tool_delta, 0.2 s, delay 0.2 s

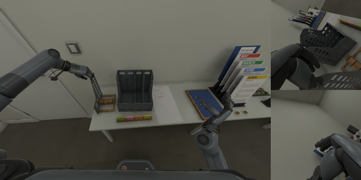R 396 368 279, -2 -15 99, 95 -30 -2, 96, tips 17 -13 122, 29 106 123, 6 107 125, -18 107 121. L -342 429 504, 4 92 39, -100 6 -5, 23, tips 16 -27 124, 25 -66 124, 6 -66 125, -13 -41 66. Base. Head 1 48. Camera 742, 0 74 67, 100 0 0

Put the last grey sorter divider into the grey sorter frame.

L497498531500500500489t500494500i500504500m500506500r500500500 B500500500
